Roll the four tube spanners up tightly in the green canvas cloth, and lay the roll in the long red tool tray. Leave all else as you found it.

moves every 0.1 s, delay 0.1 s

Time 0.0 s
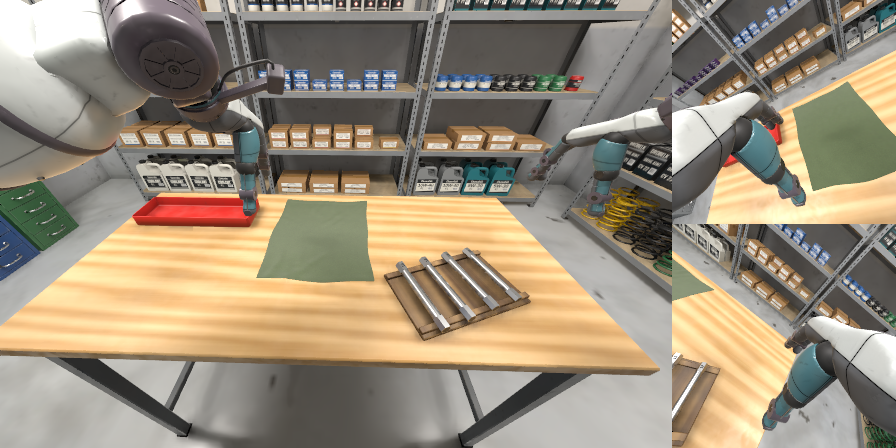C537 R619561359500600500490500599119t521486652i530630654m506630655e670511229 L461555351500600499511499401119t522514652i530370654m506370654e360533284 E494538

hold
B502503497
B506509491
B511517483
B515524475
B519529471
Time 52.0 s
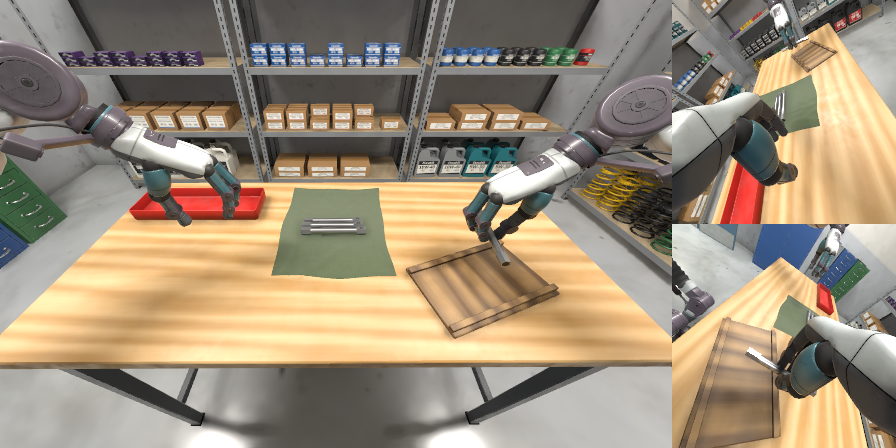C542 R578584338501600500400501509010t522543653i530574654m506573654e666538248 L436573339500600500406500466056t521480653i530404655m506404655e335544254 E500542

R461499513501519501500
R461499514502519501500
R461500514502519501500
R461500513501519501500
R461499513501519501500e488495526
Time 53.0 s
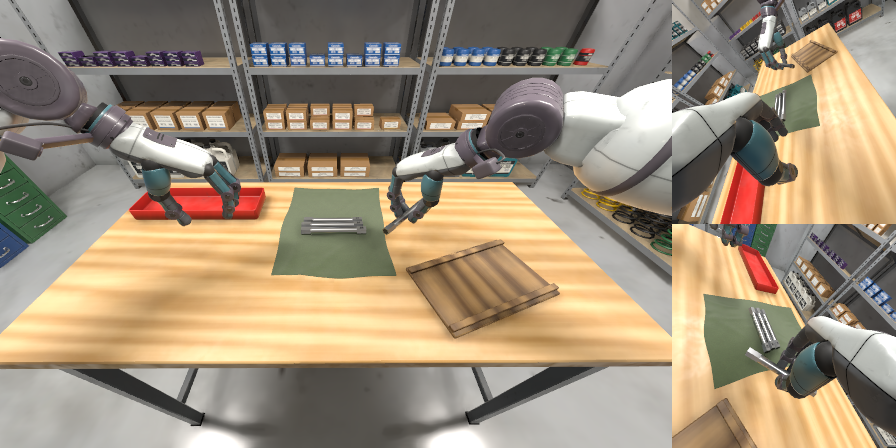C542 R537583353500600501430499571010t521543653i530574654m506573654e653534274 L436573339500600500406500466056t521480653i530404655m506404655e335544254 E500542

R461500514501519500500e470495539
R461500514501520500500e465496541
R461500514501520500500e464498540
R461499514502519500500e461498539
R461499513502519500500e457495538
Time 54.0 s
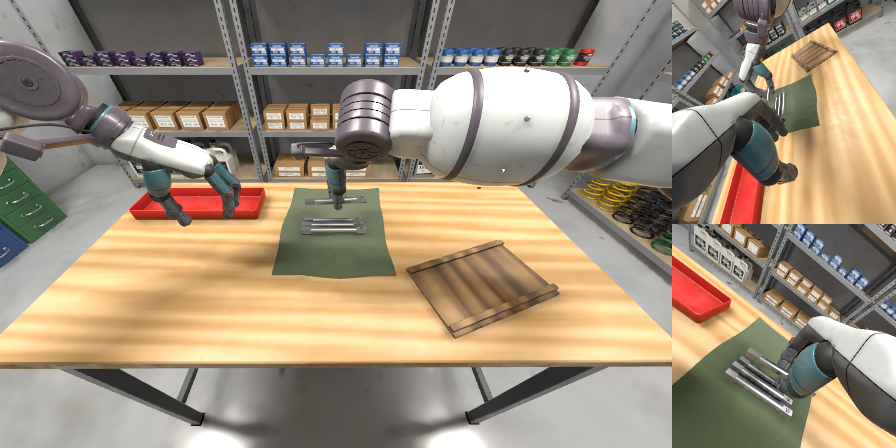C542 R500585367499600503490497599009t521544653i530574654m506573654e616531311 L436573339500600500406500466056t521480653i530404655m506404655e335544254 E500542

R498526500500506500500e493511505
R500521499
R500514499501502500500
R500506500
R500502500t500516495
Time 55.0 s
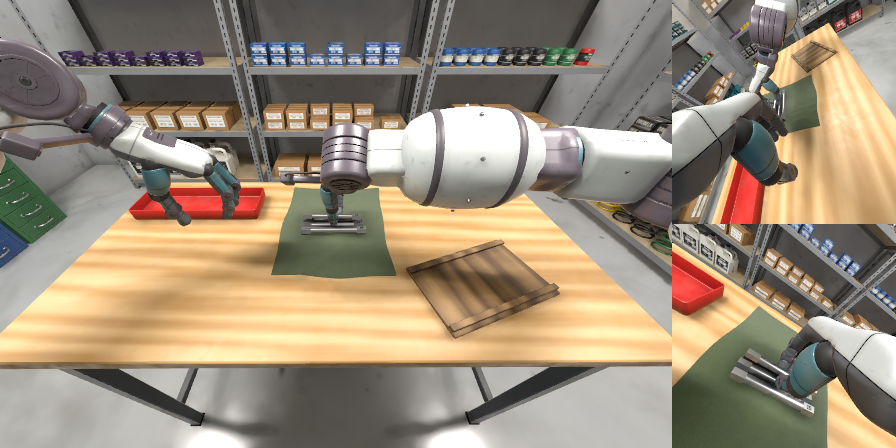C542 R498598367499600504500496600010t521543653i530573654m506573654e612537314 L436573339501600500406500466056t521480653i530404655m506404655e335544254 E500542

Rt501500500i500501500
Ri500501500m500502500
Rt500499500i500501500
Rt500495500i500505500m500505500
Rt500491500i500508500m500508500
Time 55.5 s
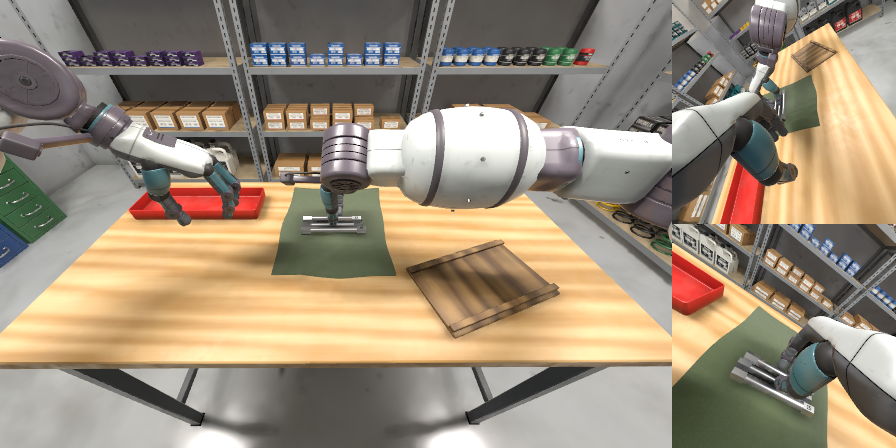C542 R498598367499600504500496600013t522542653i530576654m506575655e612538314 L436573339501600500406500466056t521480653i530404655m506404655e335544254 E500542

Rt500489500i500511500m500511500
Rt500488500i500512500m500511500
Rt500486500i500512500m500511500
Rt500485500i500510500m500510500
Rt500486500i500506500
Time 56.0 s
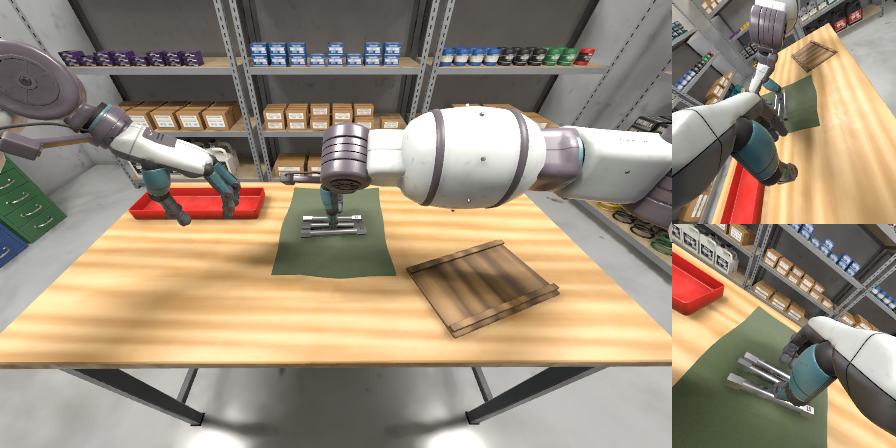C542 R498597367499600504500496600043t522527653i530591654m506590655e612537314 L436573339501600500406500466056t521480653i530404655m506404655e335544254 E500542

Rt500490500i500502500
hold
hold
R500499500t500500499
R500497500t500501500
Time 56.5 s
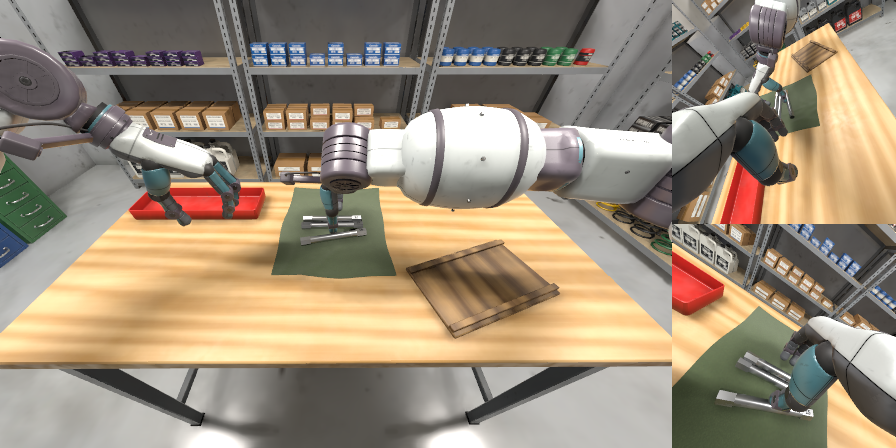C542 R498597367499600504500496600062t521514653i530596654m506596655e612537314 L436573339501600500406500466056t521480653i530404655m506404655e335544254 E500542

R500493500t500503500
R500488500t500505501
R501484500500498499500
R502483500500493499500t500503500e506488496
R504480500500488500500e514487491
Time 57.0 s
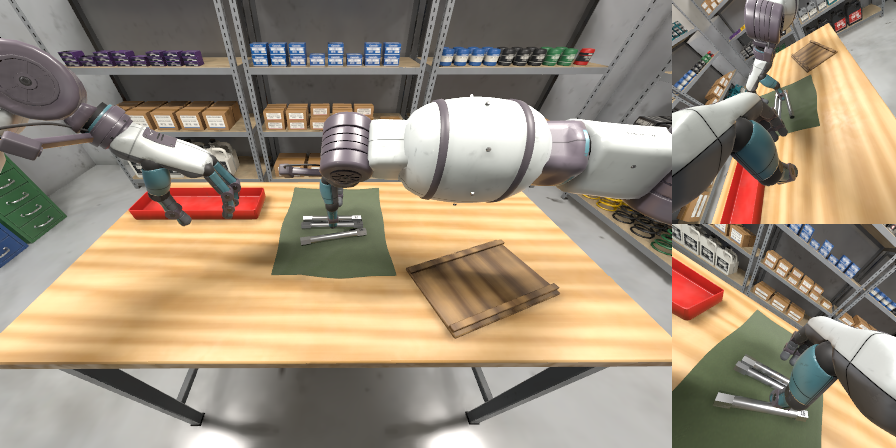C542 R498593367500600504499496600058t522518653i530596654m506596655e612535314 L436573339501600500406500466056t521480653i530404655m506404655e335544254 E500542

R506477500499484500500e519488488
R508475499499482500500e521489486
R508476498500481500500e522492485
R509480494500481500500e522494484
R511488490499481500500e523498483
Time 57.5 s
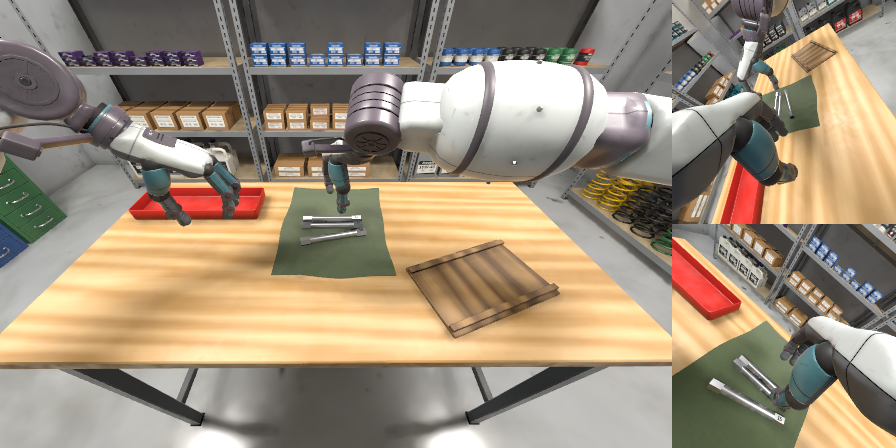C542 R501583367500600503474497597056t522519653i530596654m506596655e621529308 L436573339501600500406500466056t521480653i530404655m506404655e335544254 E500542

R513494485499481501500e524502481
R515501481499481501500e525503479
R516504478499481500500
R516506477499481500500
R516507477499481500500
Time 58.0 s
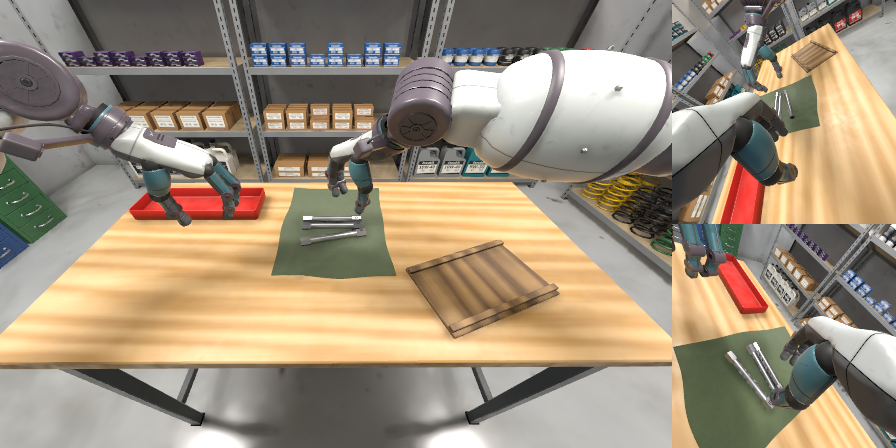C542 R508579359499600503440497580056t522519653i530596654m506596655e633530298 L436573339501600500406501466056t521480653i530404655m506404655e335544254 E500542

R516506478499481500500
R516506478499481500500 L505502499500501500500
R515506477499481500500 L515505497500504500500
R515506477499481500500e514504483 L527510494500508500500
R516507478499482500500e515503482 L537514492500511500500
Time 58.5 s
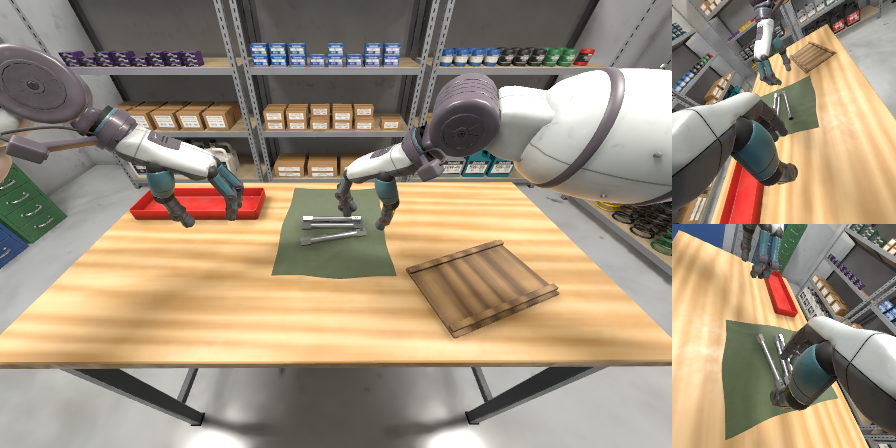C542 R516582347499600502416498554057t522519653i530596654m506596655e644534287 L439574338501600500405501468056t521480653i530404655m506404655e336545256 E500542

R517507478499482499500 L545517490500513501500
R516506477498481499500 L549518489500513501500
R514508478498481499500 L548519489500513500500e522513535
R510510481499482499500 L544520491500513499500e522513532
R503514486499485499500 L536521493500510499500e518512525
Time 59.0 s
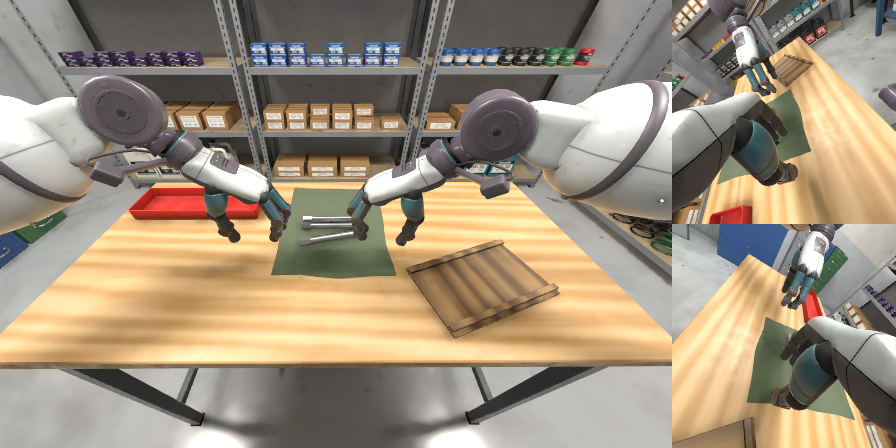C542 R524585335499600501403499523057t522519653i530596654m506596655e650536279 L461582333500600500401500489056t521480653i530404655m506404655e344551272 E500542

R494521492498488499500 L527524496500506500500
R489522497499491500500 L519523499
R488520499499493500500 L514520500500501499500
R492513500 L508513500
R496506499500498500500
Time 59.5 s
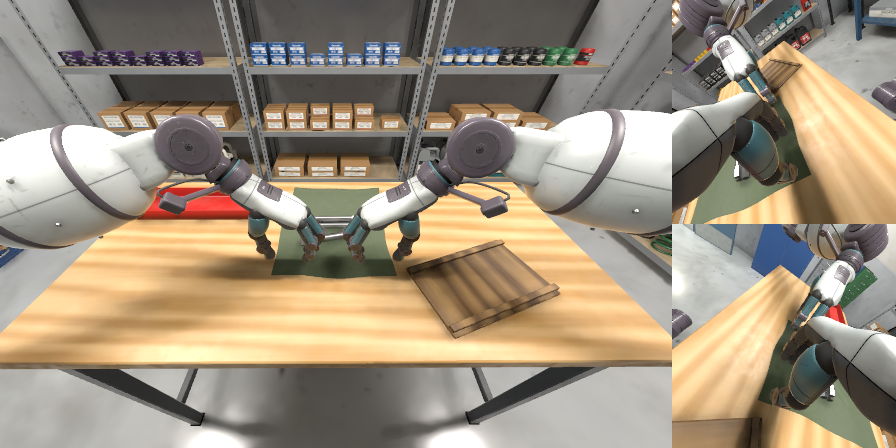C542 R522593331499600500400499503057t522519653i530596654m506596655e648541282 L475593331500600500400500500056t521480653i530404655m506404655e352558281 E500542

hold
R500500500500500500500 L500500499
hold
R500500500
R500501500 L500501500
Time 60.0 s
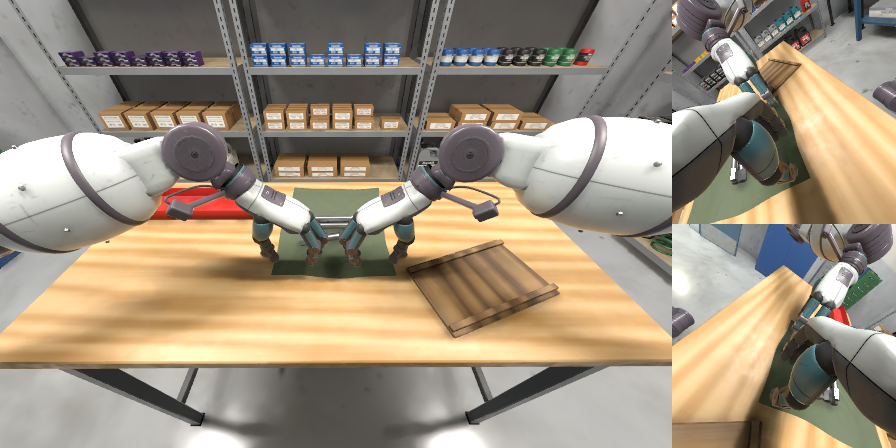C542 R520596331500600500400500500057t522519653i530596654m506596655e647543283 L476595331500600500400500500056t521480653i530404655m506404655e352559282 E500542

R500506500e500498500 L500506500
R500511501 L500511501
R500513502 L500513501
R500511502 L500511500
R500506501
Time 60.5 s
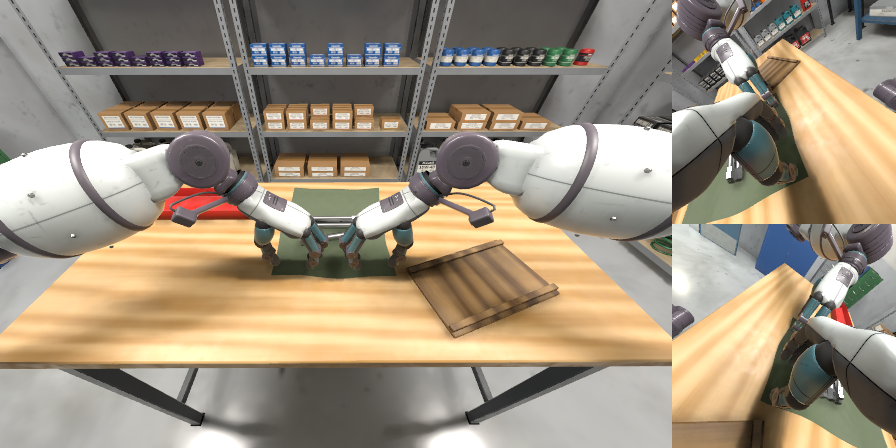C542 R520599331500600499400500500057t522519653i530596654m506596655e647543284 L476599331501600500400501500056t521480653i530404655m506404655e352560281 E500542

L500501500
hold
hold
hold
R500502500 L500502500
R500503500 L500504500
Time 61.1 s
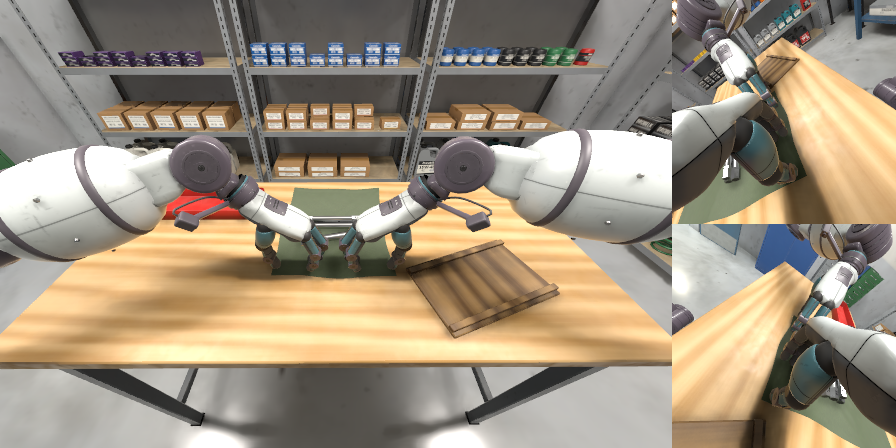C542 R520601331500600500400500500057t522519653i530596654m506596655e646544283 L476601331501600500400501500056t521480653i530404655m506404655e352561281 E500542

R500504500 L500505500
R500504500 L500504500
R500505500 L500504500
R500505500 L500504500
R500505500 L500505500
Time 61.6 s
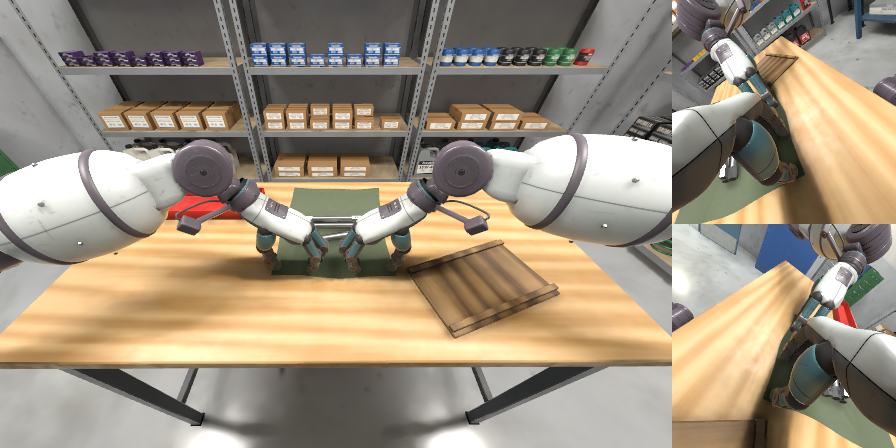C542 R520603331500600500400500500057t522519653i530596654m506596655e646545284 L476603331501600500400501500056t521480653i530404655m506404655e352562281 E500542

hold
hold
Rt500503500i500497500m500497500 Lt501495500i500503500m500504500
R498504500500500500500t500507500i500493500m500493500 L502505501500501501500t500491500i500507500m500507500
R497505500500500499500t500510500i500490500m500490500 L503505501t500488500i500510500m500510500
R497505500t500512500i500489500m500488500 L503505500t500488500i500512500m500511500
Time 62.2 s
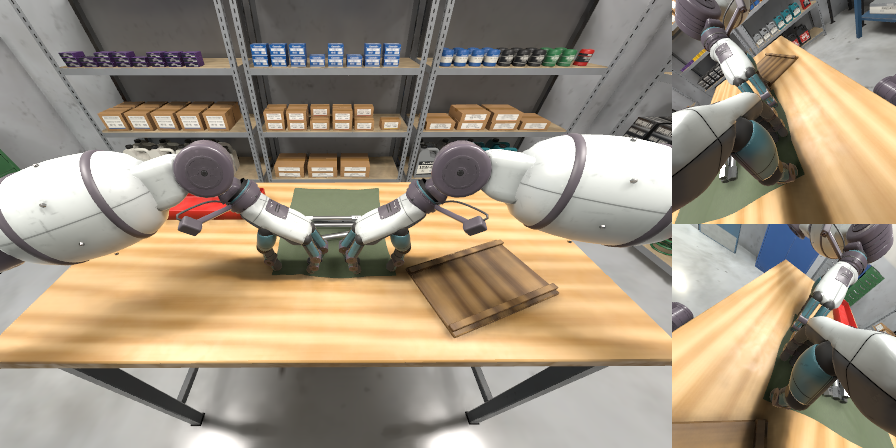C542 R520603332500600500400500501055t521519653i530595654m506595654e646545284 L476603332500600500400500500054t521480653i529404655m506405655e353562281 E500542

R497505501t500510500i500489500m500494500 L502505500t501500500i500502500m500501500
R498505501t500508500i500495500m500495500 L502505500t501489498i500510498m500504499
R498505501t500502500i500494500m500497500 L502505501t502477494i500517496m500508497
R498505500t500503500i500494500 L503505501t503468490i500522494m500512496
R497505500i500496499m500499500 L503504501i500519495m500509497
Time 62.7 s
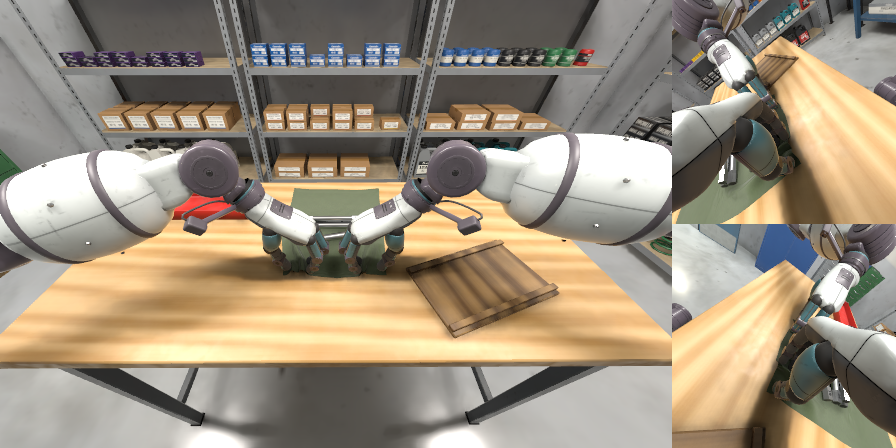C542 R518603332500600500400500501032t521532653i530586655m506582654e645545286 L478603331500600500400500501024t522461652i529416654m506417654e354562283 E500542

R498505500t501510498i500492498m500497499 L502503501t502488496i500514496m500506499
R498505500t502517496i500488497m500494498 L503502500t500496500i500507499
R497504500t502518495 L503504500t500500501i500504500m500501501
R498503501t501511497 L502504500t500503502i500502501m500500502
R500503501t498489503i500504501m500504502 L501504500t500505502i500500501
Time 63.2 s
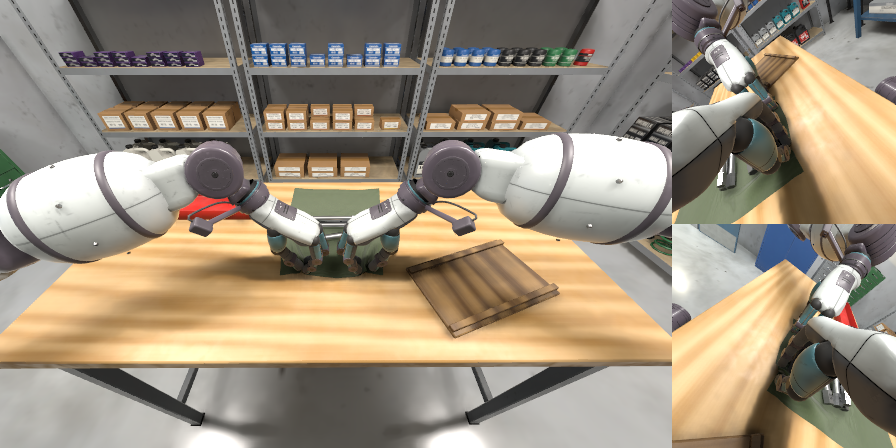C542 R516603331501600500400501501010t523546650i530577653m506576653e644545287 L480603331500600500400500501000t522446648i529429651m506428651e355563284 E500542

Rt498486504i500506502m500505502 Lt500506503i500498502m500499502
R500500501500500500500i500507502 L500501501500500500500m500499501
Rt500493502i500506502 Lm500499501
Rt500496501i500505501 Lt500501501i500498501m500501500
R500502500t500497501 Li500499500
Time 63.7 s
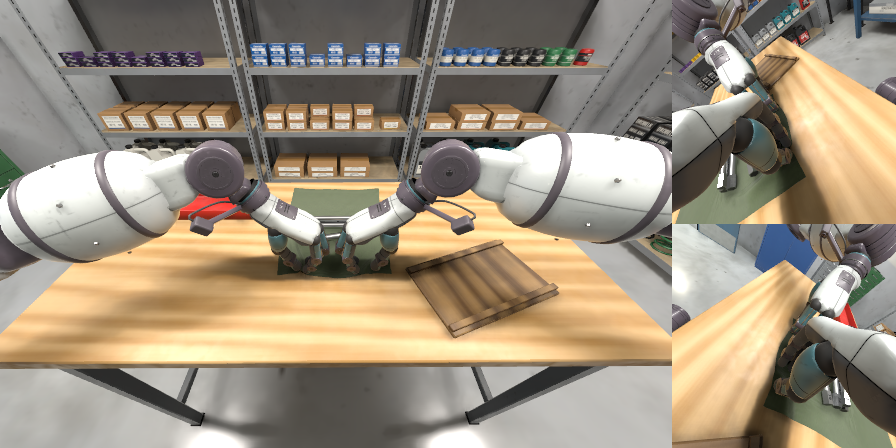C542 R516602331500600500400500501024t521537653i530580655m506580654e643545287 L480603331500600500400500501003t522452651i529429653m506427653e355563284 E500542

hold
L500502500t500502501i500499501
Rt500502500i500497500m500498500 Lt500499500i500501500m500501500
R499503500t500506500i500493500m500495500 L501503500t501491497i500506498m500504499
R498503500 L502503501499500501500t502482493i500512496m500507498
R497504500500499499500t500506500i500492499m500495500 L503503501t502483493i500511496
R498504500t500505500i500491499m500495500 L503503500i500511496m500504498
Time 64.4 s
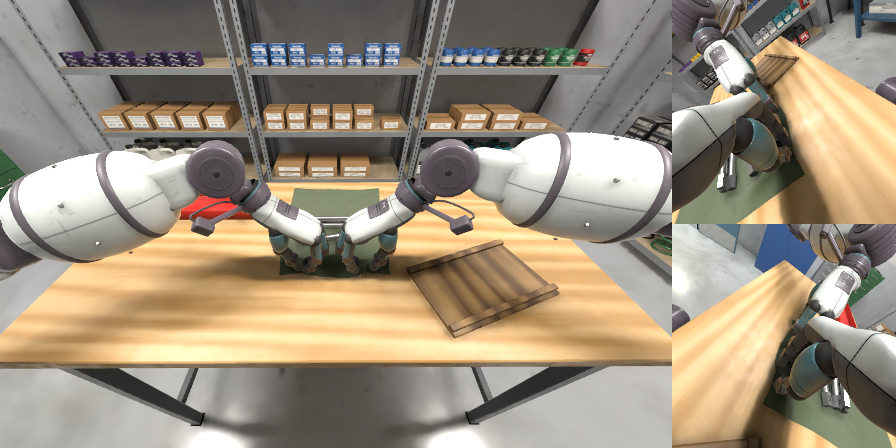C542 R515602331500600500400500501018t521539654i530579656m506577655e643545288 L481603332500600500400500501000t522448650i530431652m506432652e356563285 E500542

R498503500t500505500m500495500 L503503500t502484493m500503499
R498503500t500506500i500494500m500495500 L503504500i499511496
Rt500506500i500494500m500495500
Rt500506500i500494500m500495500 Lt503484494
Rt501507500i500493500m500495500
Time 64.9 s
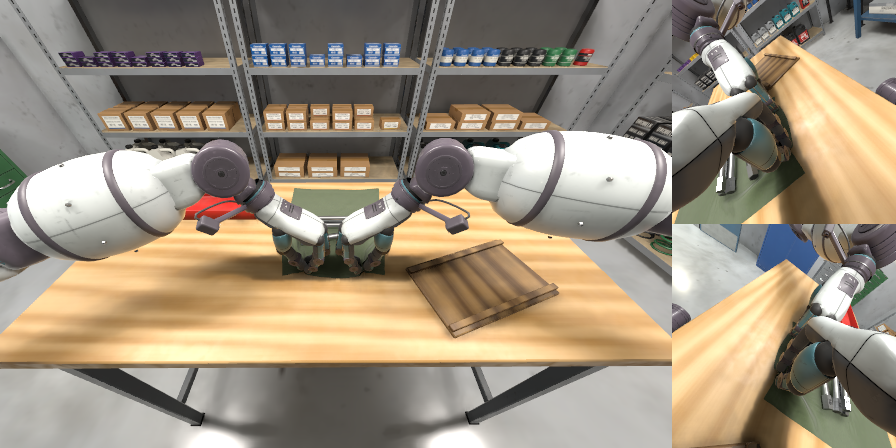C542 R514602331502600500400502500003t521546654i530569655m506569655e642545289 L482603332499600500400499501000t521447650i529433652m506435651e357563286 E500542

Rt501507499i500494499m500495500 Lt503483493i500511496m500502499
R500504501t501504499m500494500
R500502502t501512496i500492497m500497498 L500501501m500503499
R501493504t502523492i499485494m501495496 L500493504
R501484507500500501500t503532487i499480491m501493495 L499484506t504484494
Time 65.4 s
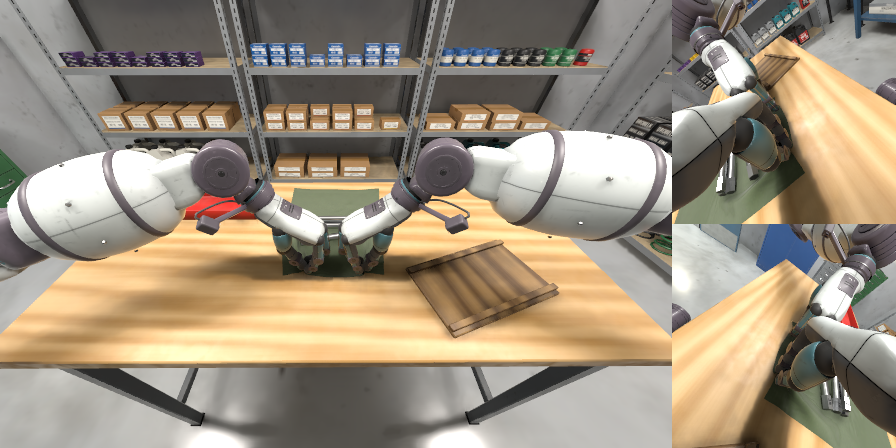C542 R514602332502600500400502500000t521547655i530565656m505562655e642545289 L482603332499600500400499501000t520446650i530433653m506436651e357563286 E500542

R501478507i498479491 L499478507t504484494i499512496
R502480506500500501500i497481492 L499479506
R501488503i492486494 L499488503i500513495m501503499
Rt504525490i492489495 L500496502500499499500t504483493
L500500501
